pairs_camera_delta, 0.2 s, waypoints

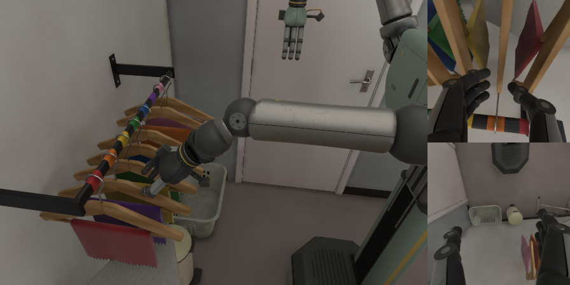R 288 -356 1030, 0 80 61, -16 60 -79, 126, tips 0 -75 145, 23 74 147, 0 74 147, -23 74 147. L -160 100 680, -69 47 56, -19 62 -76, 30, tips 0 25 145, 23 -23 147, 0 -23 147, -23 -23 147. Base. Camera 1729, 0 -80 -60

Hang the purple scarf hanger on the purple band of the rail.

R: position x=-1 y=+0 z=+0 | L: position x=-13 y=+15 z=+14 rotation rx=+0.0 ry=-0.3 rz=-0.4 grip=-10 thumb thumb_x=+0 thumb_y=-5 thumb_z=+0 index index_x=+0 index_y=+6 index_z=+0 middle middle_x=+0 middle_y=+6 middle_z=+0 ring ring_x=+0 ring_y=+5 ring_z=+0 | base forward=+0 left=+0 turn_left=+0.0
